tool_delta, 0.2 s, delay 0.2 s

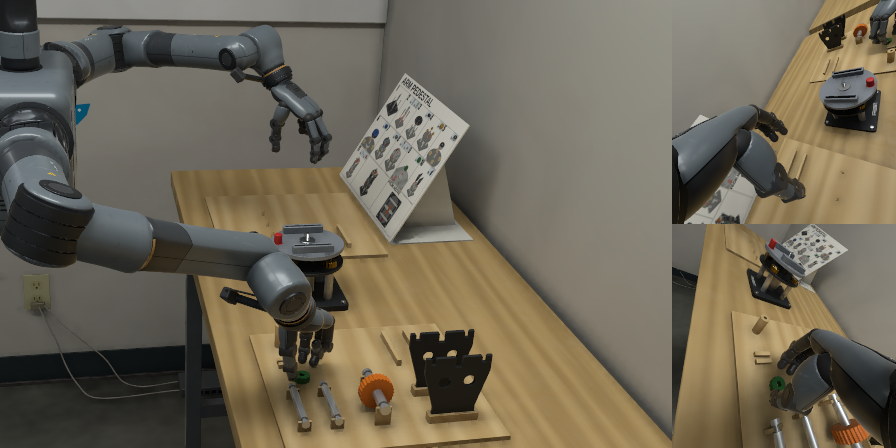R -4 826 1377, 1 100 4, 44 -4 90, 33, tips 17 22 123, 26 71 125, 6 72 124, -13 40 67. L -38 649 1909, -1 100 0, -90 -1 44, 75, tips 17 -1 123, 28 -92 125, 6 -92 124, -13 -40 67. Base. Camera 1723, 2 39 92, 100 -6 0

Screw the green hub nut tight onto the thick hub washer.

R498500512500500500490t500505500i500494500m500495500r500500500 L500500500500500500501t500500500i500500500m500500500r500500500 B500500500
